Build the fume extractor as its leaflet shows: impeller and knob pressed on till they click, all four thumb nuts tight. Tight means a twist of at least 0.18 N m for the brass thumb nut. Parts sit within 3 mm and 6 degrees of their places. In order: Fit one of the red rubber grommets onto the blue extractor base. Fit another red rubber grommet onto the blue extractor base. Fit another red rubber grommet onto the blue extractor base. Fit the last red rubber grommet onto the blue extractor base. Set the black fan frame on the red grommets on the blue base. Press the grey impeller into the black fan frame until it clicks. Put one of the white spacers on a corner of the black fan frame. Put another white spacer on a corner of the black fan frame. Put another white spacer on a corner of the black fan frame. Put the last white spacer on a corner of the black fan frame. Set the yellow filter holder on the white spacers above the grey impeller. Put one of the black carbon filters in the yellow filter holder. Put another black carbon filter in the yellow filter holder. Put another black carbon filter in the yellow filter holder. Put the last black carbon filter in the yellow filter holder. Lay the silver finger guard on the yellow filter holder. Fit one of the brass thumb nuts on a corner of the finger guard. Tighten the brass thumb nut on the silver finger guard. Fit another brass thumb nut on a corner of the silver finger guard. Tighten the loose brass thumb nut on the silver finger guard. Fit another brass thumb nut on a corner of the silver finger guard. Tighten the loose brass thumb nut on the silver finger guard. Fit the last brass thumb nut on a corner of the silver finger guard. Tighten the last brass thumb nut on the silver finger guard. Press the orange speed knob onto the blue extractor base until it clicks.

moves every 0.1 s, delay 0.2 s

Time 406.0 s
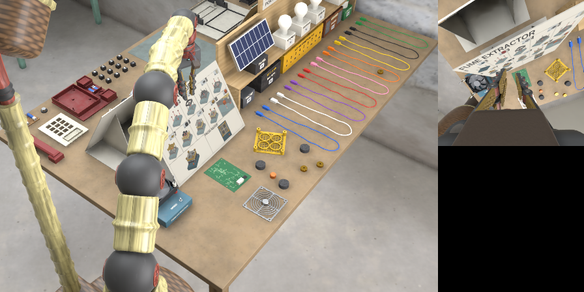C545 R472800626500600500586500551022e462718520

B501551500
B501555501
B501558501
B501560501
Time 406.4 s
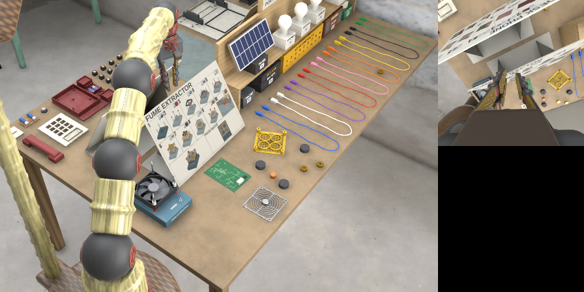C545 R456800639500600500586500551022e447718533

B501561500
B501561500
B502560501
B502558501
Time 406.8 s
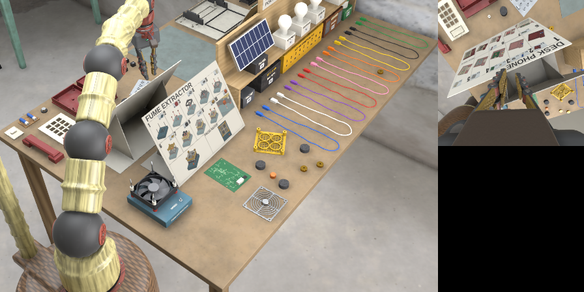C545 R437800653500600500586500551022e427718549

B501556500
B501553500
B501549501
B501544501
